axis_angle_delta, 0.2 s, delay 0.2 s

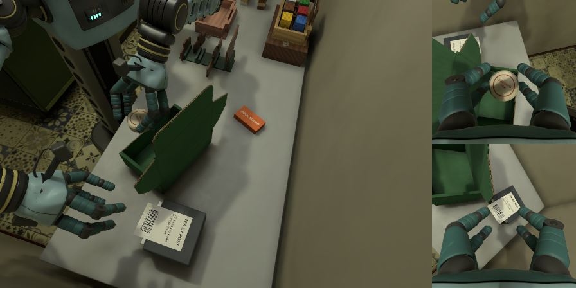R 556 -379 205, 47 48 -74, 88 -24 40, 45, tips 19 -31 131, 19 31 131, -19 31 131, -19 -30 131. L 464 -220 221, 8 -62 -78, -99 -13 0, 42, tips 19 29 131, 19 -29 131, -19 -33 131, -19 33 131. Base. Camera 761 -371 653, -25 43 -87, 79 61 7

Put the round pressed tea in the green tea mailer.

right position: 0.0 0.0 0.0; gripper: 4.5; index: 0.0 -0.1 0.0; middle: 0.0 0.0 0.0; ring: 0.0 0.0 0.0
left position: 0.7 -0.7 -9.2; rotation: -0.03 -0.07 -1.00 6.2; thumb: 0.0 0.0 0.0; index: 0.0 0.0 0.0; middle: 0.0 3.1 -0.9; ring: 0.0 -2.9 -0.9
